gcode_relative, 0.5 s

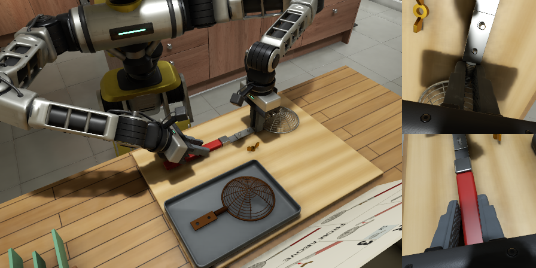R 408 99 892, -16 75 -64, 98 21 1, 23. L 372 269 888, 0 0 -100, -98 -21 0, 11. Base. Camera 952 -34 1468, -71 18 -69, 29 96 -5

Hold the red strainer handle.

T1 G91 G1 X0.0 Y0.0 Z0.0 A0.0 B0.0 C0.0 S0.2
T2 G91 G1 X-0.2 Y0.1 Z-0.6 A0.0 B-0.1 C-0.2 S28.5
